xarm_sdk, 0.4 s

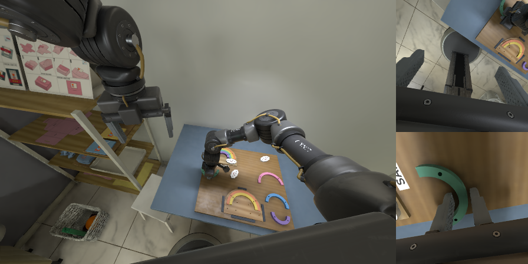R 467 -135 864, 0 0 -100, -94 35 0, 26. L 378 81 1349, 0 0 -100, 0 -100 0, 110. Base. Camera 129 -13 1604, 68 -11 -73, -16 -99 0
right.set_servo_cartesian([467.3, -135.3, 863.8, 179.9, -0.2, -110.4])
right.set_gripper_position(199)
left.set_servo_cartesian([378.5, 81.5, 1349.1, -180.0, 0.0, 0.1])
left.set_gripper_position(850)
base.move(0.0, 0.0, 0.0)

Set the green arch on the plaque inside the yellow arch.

right.set_servo_cartesian([467.2, -134.5, 863.3, 180.0, -0.1, -110.4])
right.set_gripper_position(52)
left.set_servo_cartesian([378.3, 81.4, 1349.1, -180.0, 0.0, 0.1])
base.move(0.1, 0.0, 0.0)
